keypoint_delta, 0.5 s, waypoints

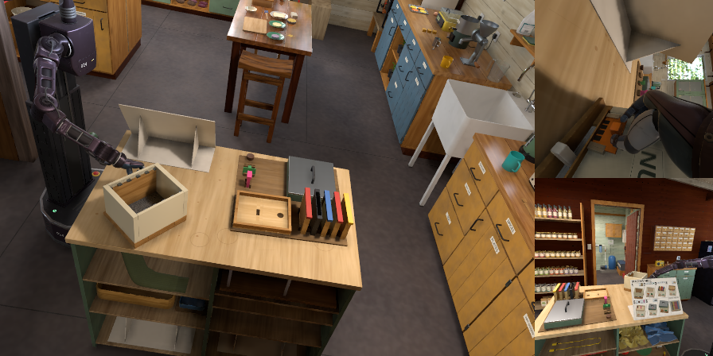R -316 1245 1294, 47 75 -46, 70 0 71, 14, tips 13 21 104, 12 58 105, 6 37 59, -8 34 52, -18 33 48. Base. Camera 1327, 11 65 75, 99 -17 0

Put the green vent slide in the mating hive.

R474312525504500503497500496t500500500i500499500m499500503r500500503l500500502 B500500500
